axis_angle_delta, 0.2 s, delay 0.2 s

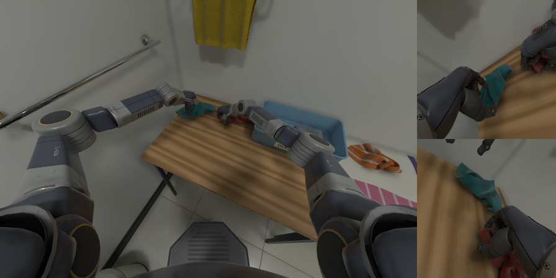R 713 -78 24, 12 8 -99, 81 56 14, 21, tips 15 22 124, 15 72 125, 6 43 74, -10 41 66, -21 39 60. L 700 89 127, 19 -7 -98, -92 34 -20, 28, tips 15 -17 124, 15 -77 125, 6 -43 74, -10 -40 66, -22 -39 60. Base. Head 0 52. Camera 110 0 618, 61 0 -79, 0 -100 0

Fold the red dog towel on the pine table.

right gripper: 1.3; thumb: 0.0 0.7 0.0; index: 0.0 -0.6 0.0; middle: 0.1 0.0 0.1; ring: 0.0 0.0 0.1; little: 0.0 0.1 0.1
left gripper: 2.8; thumb: 0.0 -0.1 0.0; index: 0.0 0.1 0.0; middle: 0.0 0.0 0.0; ring: 0.0 0.0 0.0; little: 0.0 0.0 -0.1
base: 0.0 0.0 0.0
